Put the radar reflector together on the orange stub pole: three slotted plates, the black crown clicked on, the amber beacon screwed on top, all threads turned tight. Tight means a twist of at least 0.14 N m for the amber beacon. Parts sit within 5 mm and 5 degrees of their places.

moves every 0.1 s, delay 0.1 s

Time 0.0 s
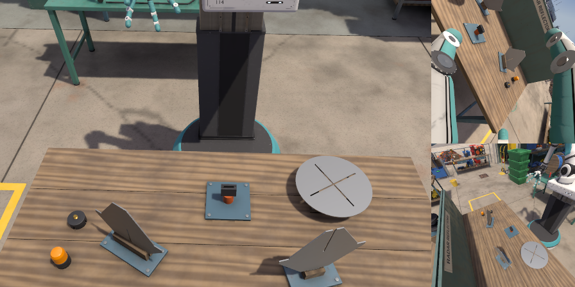C548 R447647524524540411405492471158t500410647i585472647m553573647r447573647l415472647e475530571

hold
Ri502499499l498499499
Ri510497495l490497495
Ri519494489l481494489
Ri518494489l482494489
Ri516495489l484495489
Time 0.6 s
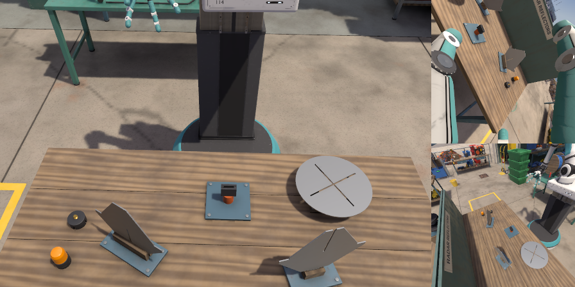C548 R447647524524540411405492471158t500410647i598468640m553573647r447573647l402468640e475530571

Ri512496491l488496491
hold
hold
hold
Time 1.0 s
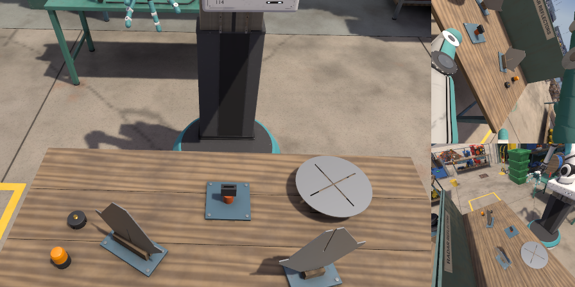C548 R447647524524540411405492471158t500410647i612463630m553573647r447573647l388463630e475530571

B504500500
B513500500
R501500498 B525499500
B536498499
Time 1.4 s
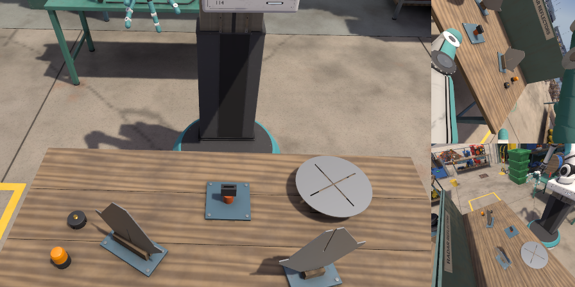C548 R447647522524540411405492471158t500410647i613463629m553573647r447573647l387463629e475530569

B545498499
B550499500
B550499500
B547498499
